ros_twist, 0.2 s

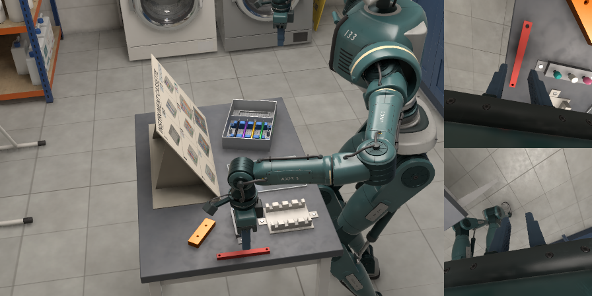R 293 -387 951, -1 0 -100, -14 -99 0, 26. L 421 529 879, 0 1 -100, 16 -99 -1, 36. Base. Camera 385 1587 1968, 6 -79 -60, -100 -3 -5

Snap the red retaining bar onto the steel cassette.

right_twist: {linear: {x: 0.000, y: 0.000, z: 0.000}, angular: {x: 0.00, y: 0.00, z: 0.00}}
right_gripper: {position: 0.026}
left_twist: {linear: {x: 0.004, y: -0.001, z: -0.081}, angular: {x: 0.00, y: 0.00, z: 0.00}}
left_gripper: {position: 0.036}
cmd_vel: {linear: {x: 0.000, y: 0.000}, angular: {z: 0.00}}
